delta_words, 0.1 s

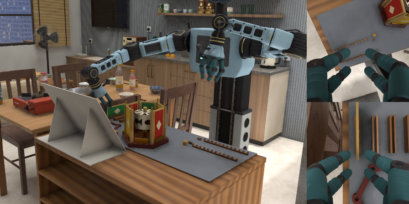R -254 505 1803, 30 90 31, 72 0 -69, 22, tips 18 -19 131, 19 19 131, -19 19 131, -19 -19 131. L 235 257 1387, -16 98 -8, -45 0 89, 24, tips 19 20 131, 19 -20 131, -19 -20 131, -19 20 131. Base. Camera 590, 0 25 97, 100 -2 0

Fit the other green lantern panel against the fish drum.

R down 15 open 1t500500500i500500500m500501500r500500500 L right 0 close 1t500499500i500500500r500500500 B500500500
